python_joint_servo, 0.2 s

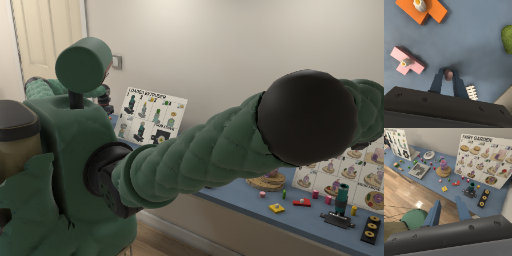R joints 9 125 -12 115 -17 45 115, 629 -474 390, 40 60 -70, 84 -55 0, 35. L joints 102 82 -121 61 101 -74 6, 616 995 14, 0 0 -100, 48 -88 0, 23. Torso joints 579. Base. Camera -304 -910 795, 61 71 -36, 77 -64 2
right.servo_j([0.150, 2.176, -0.217, 2.013, -0.288, 0.791, 2.004])
right.gripper.move(0.035)
left.servo_j([1.786, 1.429, -2.108, 1.068, 1.754, -1.299, 0.104])
left.gripper.move(0.023)
torso.move(0.579)
base.move(0.000, 0.000, 0.000)

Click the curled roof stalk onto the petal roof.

left.servo_j([1.787, 1.429, -2.108, 1.068, 1.755, -1.301, 0.104])
left.gripper.move(0.016)
